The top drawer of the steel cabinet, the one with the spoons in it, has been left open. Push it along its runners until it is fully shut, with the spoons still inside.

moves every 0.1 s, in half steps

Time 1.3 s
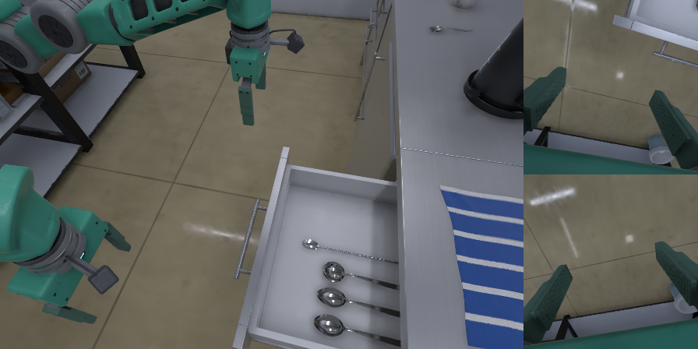C555 R434623282500600500479500402104e347596290 L493611372500600500479500402104e405573394

hold
B503502500
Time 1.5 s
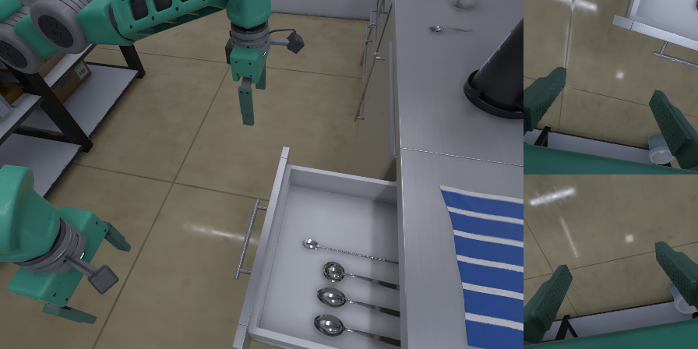C555 R434623282500600500479500402104e347596290 L493610372500600500479500402104e405573394

B510508500
B521516500
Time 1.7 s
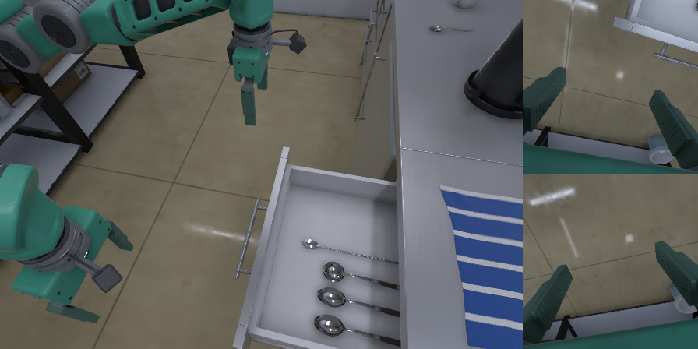C555 R436623283500600500479500402104e349596291 L495611373500600500479500402104e406573395

B531525500
B540532500
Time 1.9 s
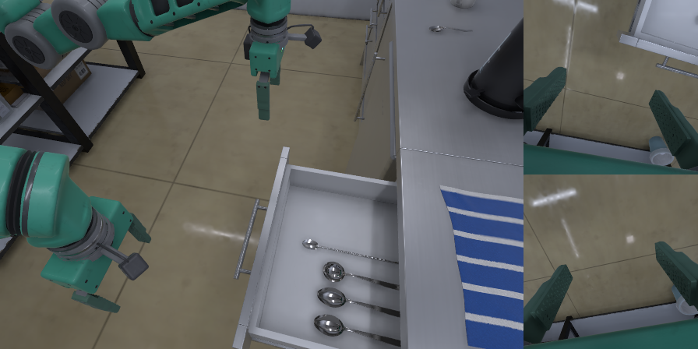C555 R442623286500600500479500402104e355596294 L501611376500600500479500402104e413573398

B547536499
B551539499
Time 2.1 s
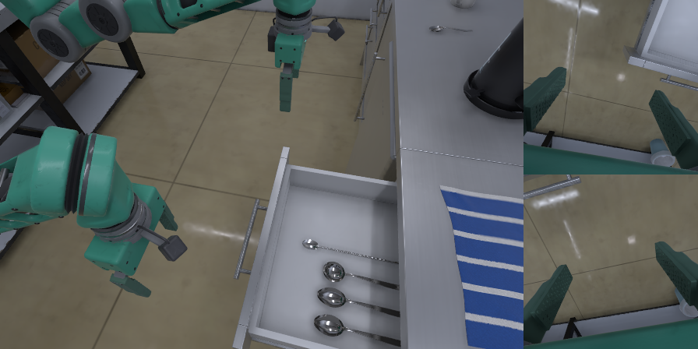C555 R456623293500600500479500402104e366596300 L515611383500600500479500402104e424573403

B553541499
B551541500
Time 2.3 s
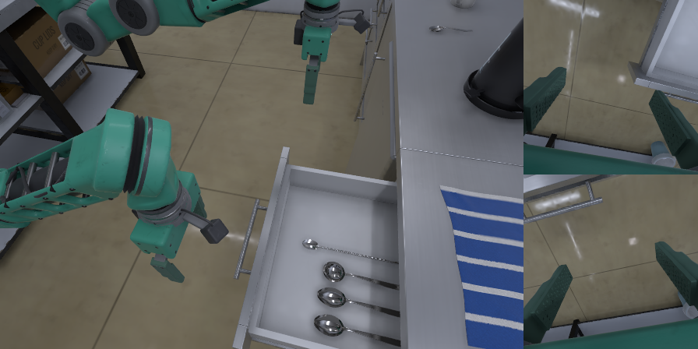C555 R466623297500600500479500402104e379596306 L525611387500600500479500402104e436573409

B548538500
B543533500
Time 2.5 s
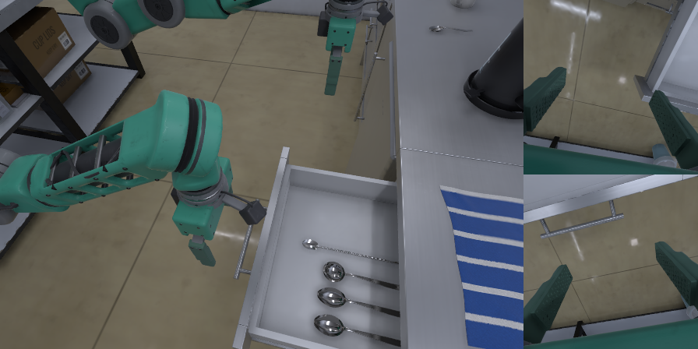C555 R480623305500600500479500402104e390596312 L540610395500600500479500402104e448573415

B536527499
B527521499
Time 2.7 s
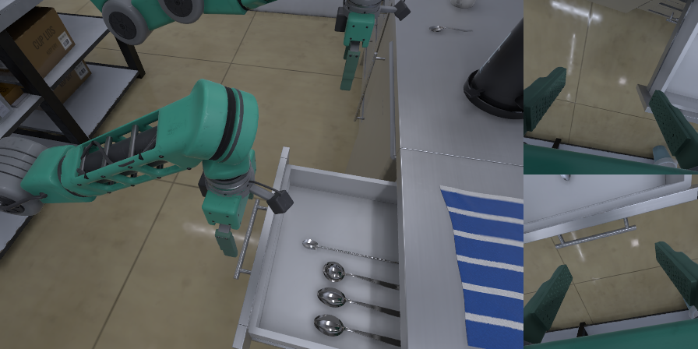C555 R489623309500600500479500402104e399596316 L548610398500600500479500402104e457573419

B516513500
hold
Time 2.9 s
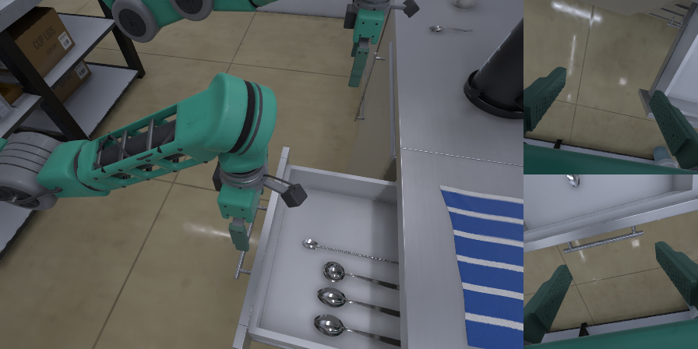C555 R492623311500600500479500402104e404596318 L552610400500600500479500402104e462573422

hold
hold
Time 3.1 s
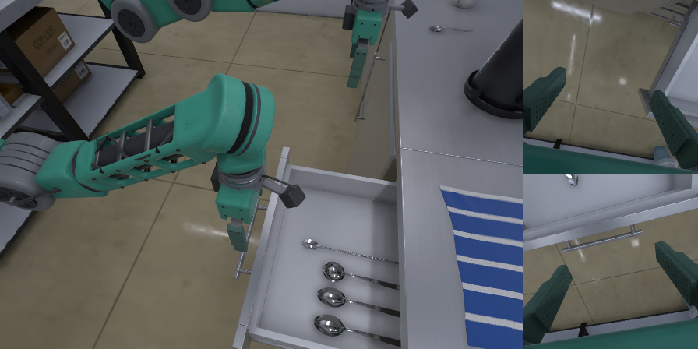C555 R491623310500600500479500402104e404596318 L550611400500600500479500402104e462573422

hold
hold
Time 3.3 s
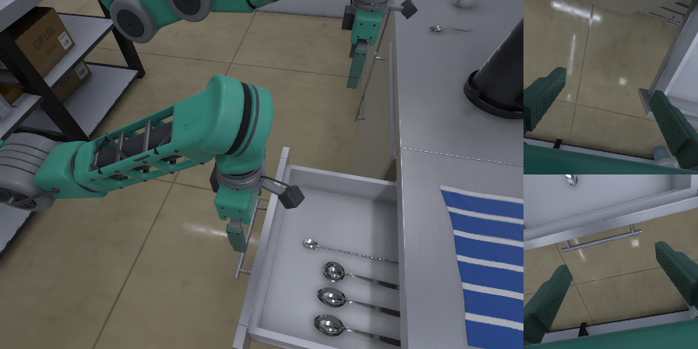C555 R491623310500600500479500402104e404596318 L550611400500600500479500402104e462573421

hold
hold
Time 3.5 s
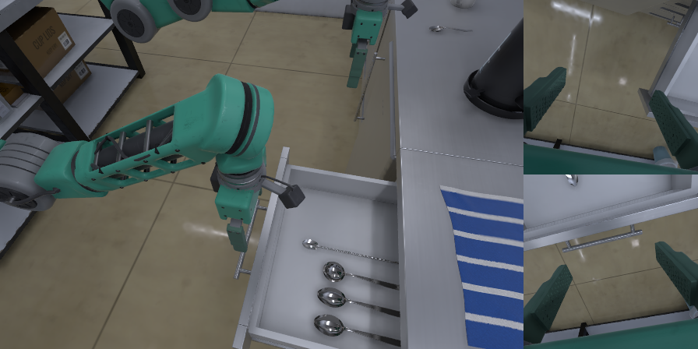C555 R491623310500600500479500402104e404596318 L550611400500600500479500402104e462573421

R495508505498498498500
R490518515499496494500
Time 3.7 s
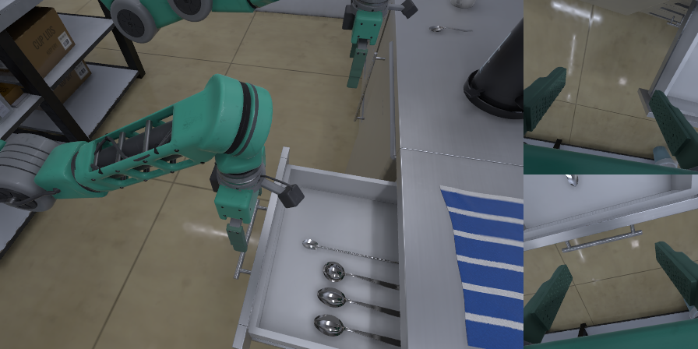C555 R491624311501600499480500402104e404597318 L551610400500600500479500402104e462573422

R476538529495492489500
R465554538494490483500
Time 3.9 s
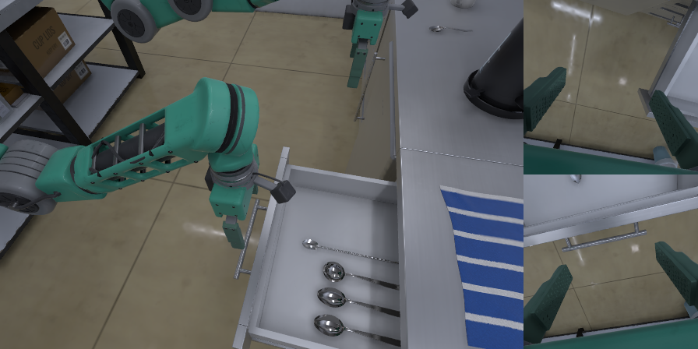C555 R488628314505600498482499402104e400601319 L551610400500600500479500402104e462573422

R457572549491486479500
R456582555491484475500e386568505
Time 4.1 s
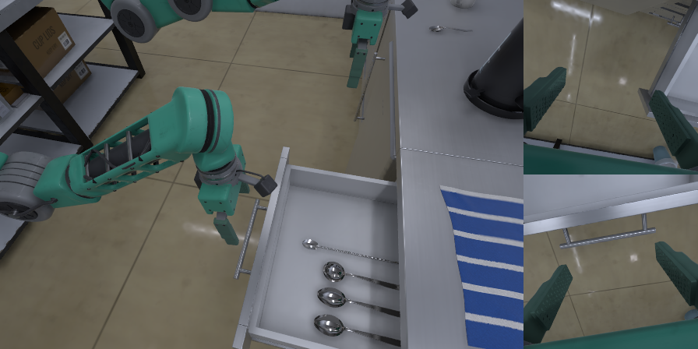C555 R484635318513599495487497401104e393610320 L550611400500600500479500402104e462573422

R458588557490482472500
R460590555492482471500
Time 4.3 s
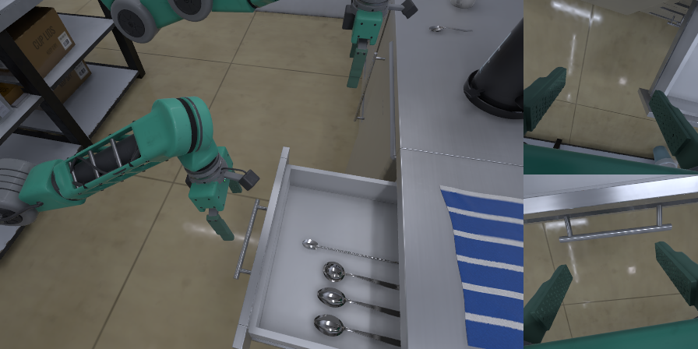C555 R480644324522597493493495400104e381615320 L550611400500600500479500402104e462573422

R465594554491482473500
R473594551493486475500
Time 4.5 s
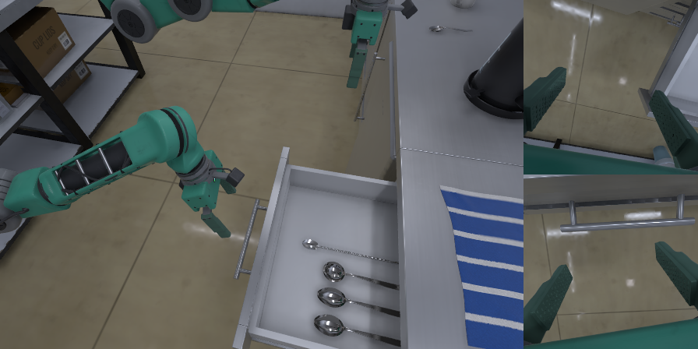C555 R477653329531595492498492400104e370619318 L550611400500600500479500402104e462573421

R486594543494488481500
R500586532496492487500
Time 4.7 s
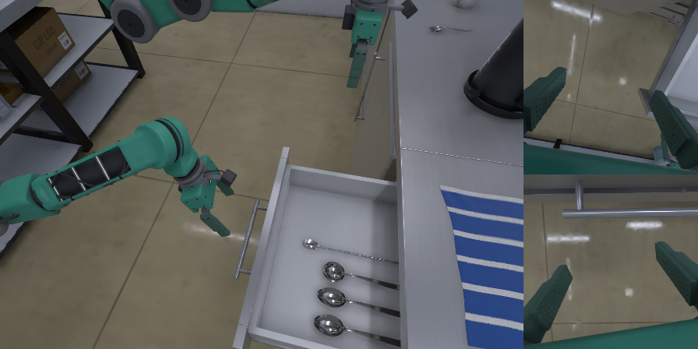C555 R475662333537592491501490400104e363621316 L550611400500600500479500402104e462573421

R524568517497496492500
R542550505499498496500
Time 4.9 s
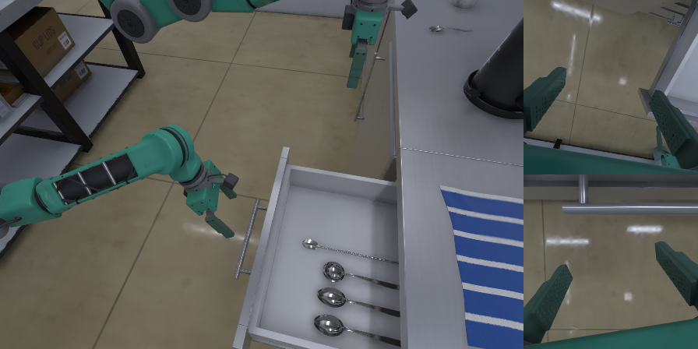C555 R478668335539592491501489401104e362622315 L550611400500600500479500402104e462573421

R553528495
R554512491
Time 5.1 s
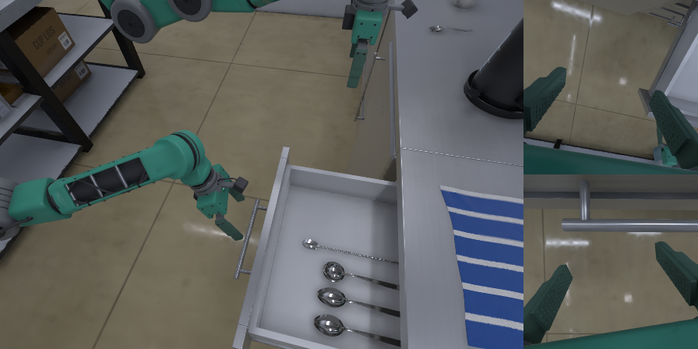C555 R483671334539591491502489401104e366624316 L550611400500600500479500402104e462573422

R558504487
R565500484
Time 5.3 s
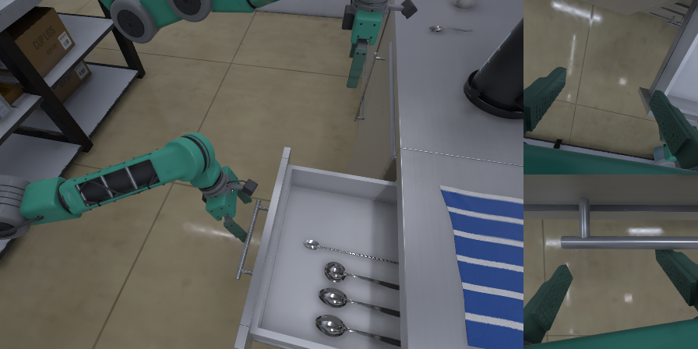C555 R487672333539592491501490401103e370625318 L550611400500600500479500402104e462573421

R587496479
R606494476
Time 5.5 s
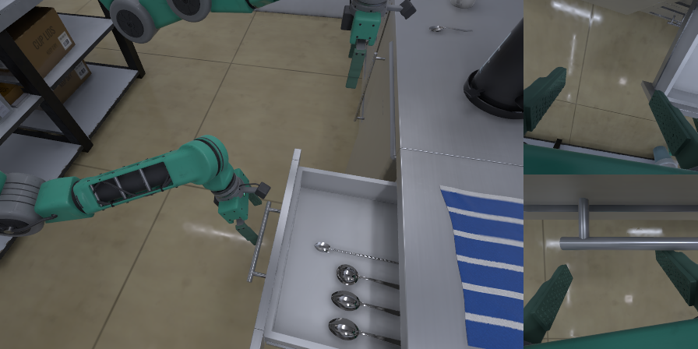C555 R495672331539592491501490401103e377625319 L550611400500600500479500402104e462573422

R618494473
R621494471
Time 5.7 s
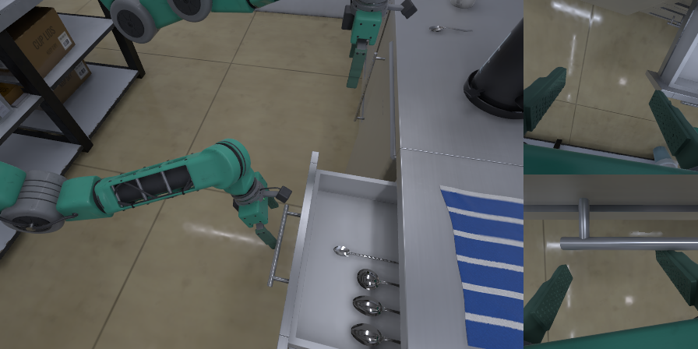C555 R507672329539592492501490400104e387626321 L550611400500600500479500402104e462573422

R618494473
R617494473
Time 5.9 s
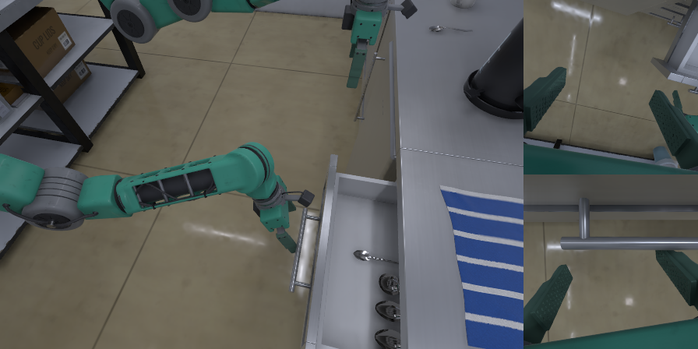C555 R518672326539592492501490400104e397624322 L550611400500600500479500402104e462573422

R617494473
R617496473
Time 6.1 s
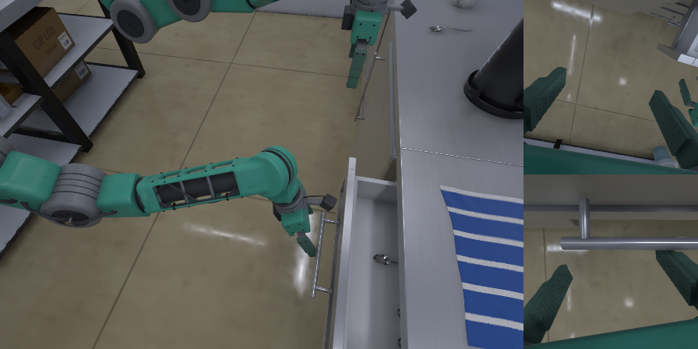C555 R529672324539592492502490400103e408622322 L550611400500600500479500402104e462573422

R615496473
R610496476
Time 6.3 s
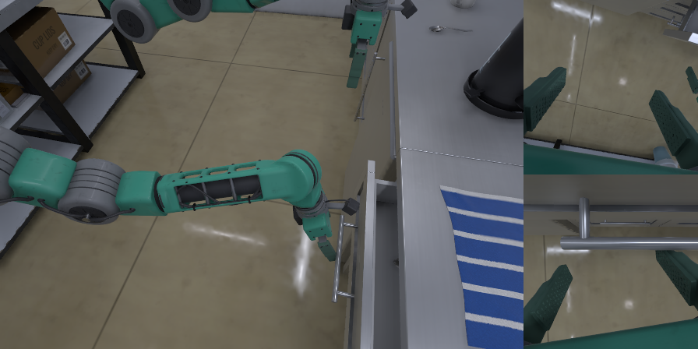C555 R539672321539592492502490400103e418618322 L550611400500600500479500402104e462573422

R598494479
R585494481
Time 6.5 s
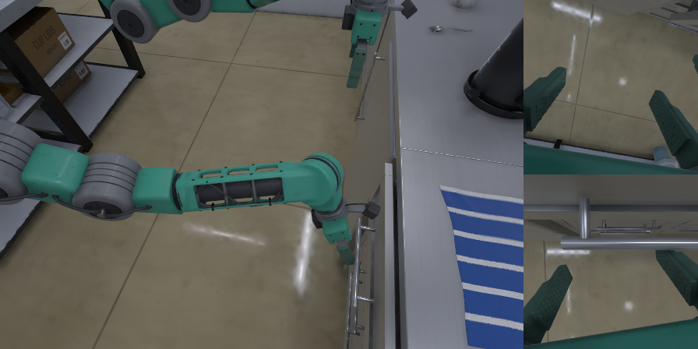C555 R548672319539592491502490401104e428614322 L550611400500600500479500402104e462573422

R569494485
R556496487
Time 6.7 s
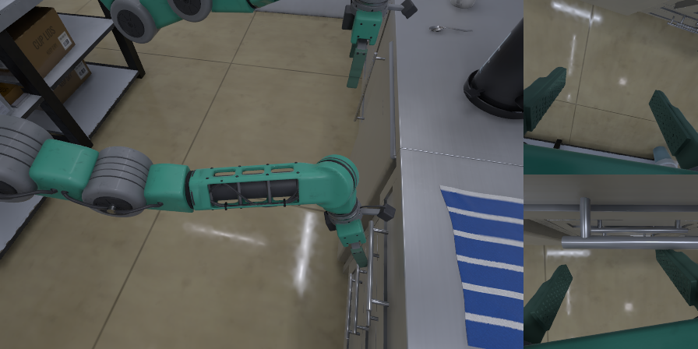C555 R555671318539592491502490401104e434609321 L550611400500600500479500402104e462573421

R546496490
R538498491
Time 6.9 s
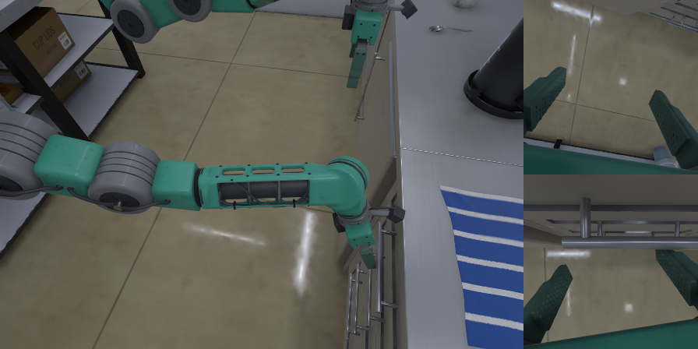C555 R559671317539592491502490401104e439605321 L550611400500600500479500402104e462573421

R529498492
R521498495
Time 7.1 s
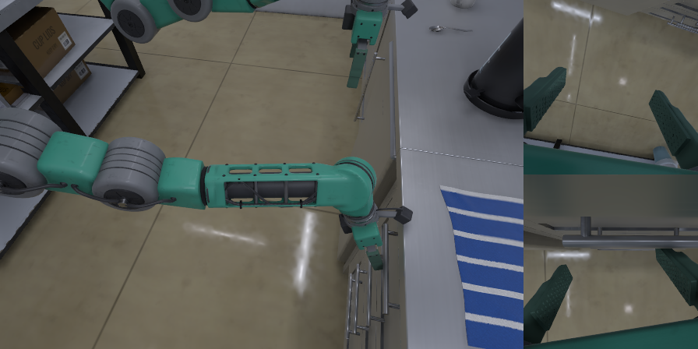C555 R562671316539591491502490401104e442603321 L551610400500600500479500402104e462573422

R510500497
hold
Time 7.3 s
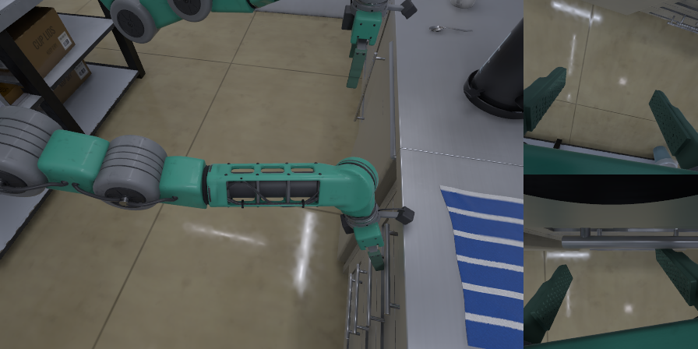C555 R562671316539592491501490401103e443601321 L550611400500600500479500402104e462573421

hold
hold
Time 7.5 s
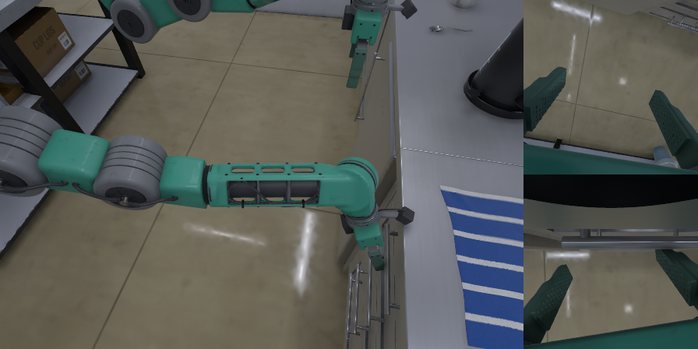C555 R562671316539592491501490401103e443601321 L550611400500600500479500402104e462573422

R494498503
R479498505
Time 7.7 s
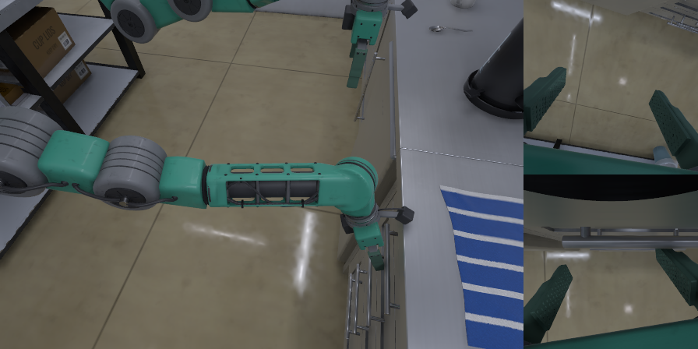C555 R562671316540591491501489401104e443602321 L551611400500600500479500402104e462573422

R452496512
R425492516
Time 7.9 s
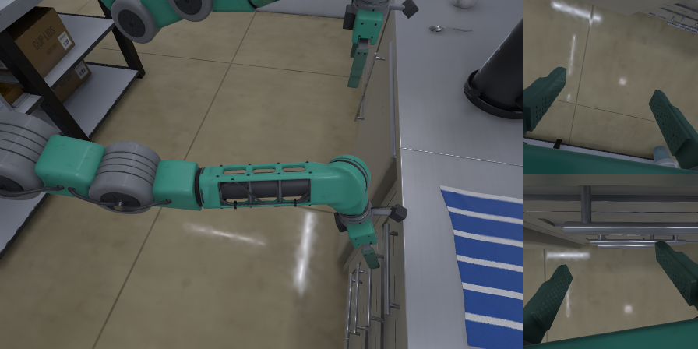C555 R557670317540591491502489401104e439606321 L551610400500600500479500402104e462573422

R404480522
R398466523
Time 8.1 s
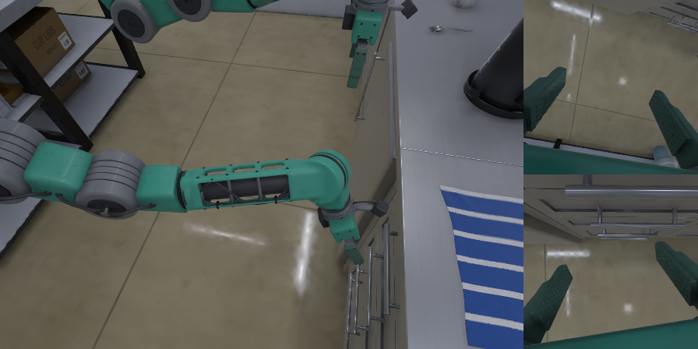C555 R547668319540591491502489401104e430612322 L550611400500600500479500402104e462573422

R404460522
R419460520
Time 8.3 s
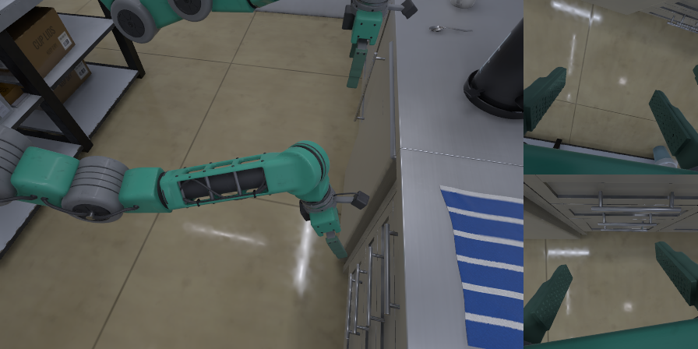C555 R538664322540591491502489401104e421616322 L550611400500600500479500402104e462573422

R444468513
R465478507
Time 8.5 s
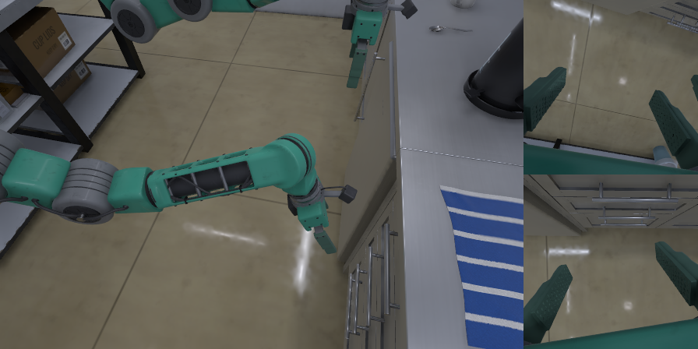C555 R533661323540591491502489401104e415618322 L550611400500600500479500402104e462573422

R483488504
hold
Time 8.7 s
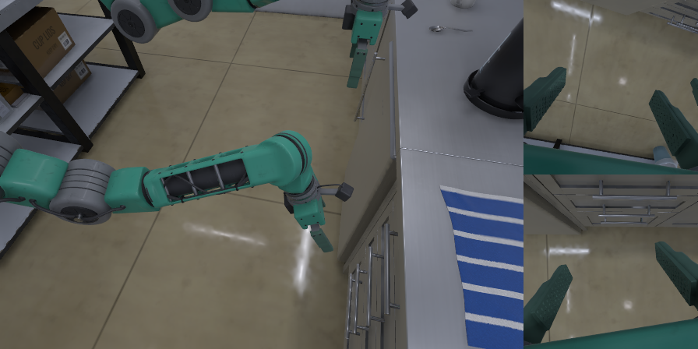C555 R532660323540591491502489401104e414619322 L550611400500600500479500402104e462573422

hold
hold
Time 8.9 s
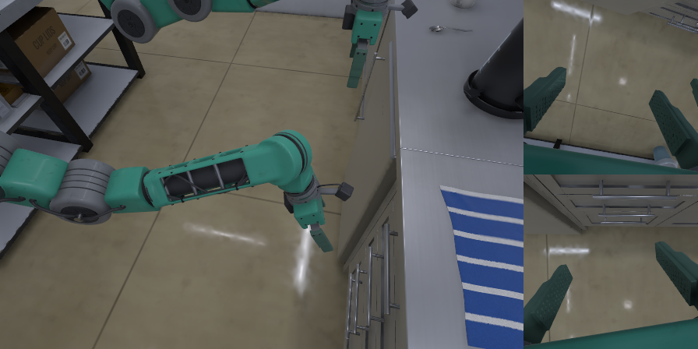C555 R532660323540591491502489401104e414619322 L550611400500600500479500402104e462573422

hold
hold
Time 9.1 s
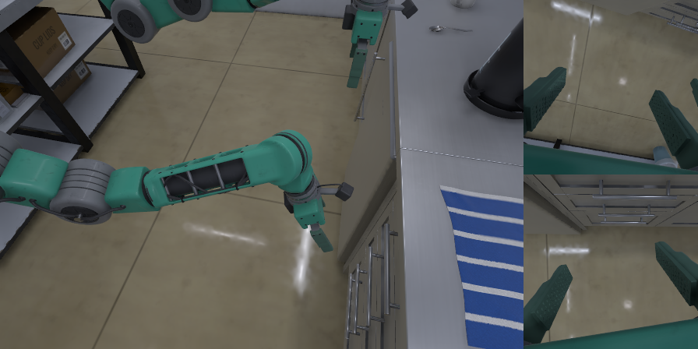C555 R532660323540591491502489401104e414619322 L550611400500600500479500402104e462573422

hold
hold
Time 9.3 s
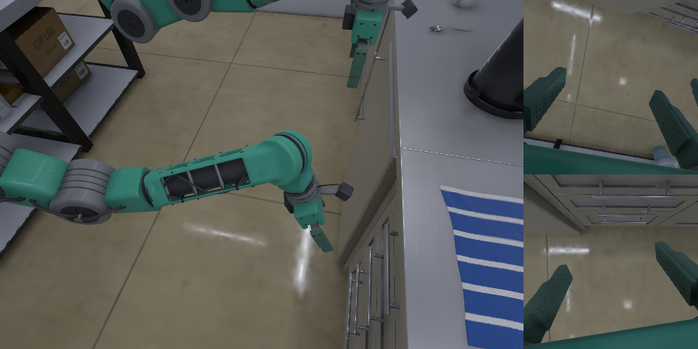C555 R532660323540591491502489401104e414619322 L550611400500600500479500402104e462573422

hold
